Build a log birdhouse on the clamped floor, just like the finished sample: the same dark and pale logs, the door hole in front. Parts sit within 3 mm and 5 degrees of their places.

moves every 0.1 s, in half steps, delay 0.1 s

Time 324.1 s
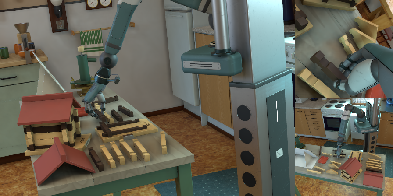C514 R435623711513596524407520470012t515534624i524561625m506561625e508491711

R538430478496500511500
R531446484496500508500
R518472494498500504500
hold
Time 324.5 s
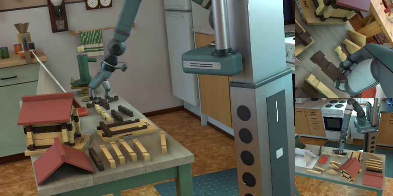C514 R441611706507597522406514470012t515534624i524561625m506561625e517481709

R504500505
hold
hold
hold
B496500500
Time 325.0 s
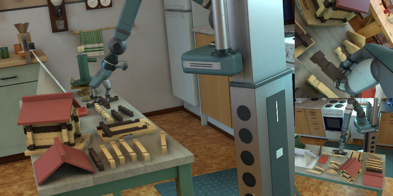C514 R441611706507597522406514470012t515534624i524561625m506561625e517480709

B485500500
B469500500
B456500501
B447500501
